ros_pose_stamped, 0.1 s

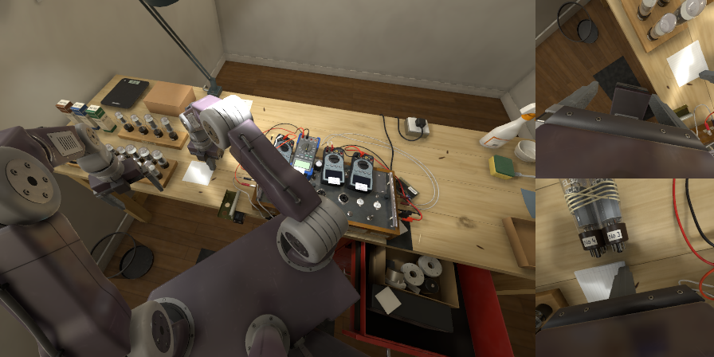R 532 -97 820, 0 0 -100, -71 -71 0, 0. L 458 154 947, 0 0 -100, 0 -100 0, 110. Camera 0 -35 1551, 43 -27 -86, -53 -85 0
right_pose: {position: {x: 0.5322, y: -0.0972, z: 0.8201}, orientation: {x: -0.923, y: 0.384, z: 0.003, w: 0.000}}
right_gripper: {position: 0.0000}
left_pose: {position: {x: 0.4581, y: 0.1539, z: 0.9473}, orientation: {x: 1.000, y: 0.000, z: -0.001, w: 0.000}}
left_gripper: {position: 0.1100}

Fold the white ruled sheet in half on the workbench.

right_pose: {position: {x: 0.5326, y: -0.0969, z: 0.8125}, orientation: {x: -0.923, y: 0.384, z: 0.000, w: 0.000}}
left_pose: {position: {x: 0.4578, y: 0.1541, z: 0.9474}, orientation: {x: 1.000, y: 0.000, z: -0.001, w: 0.000}}
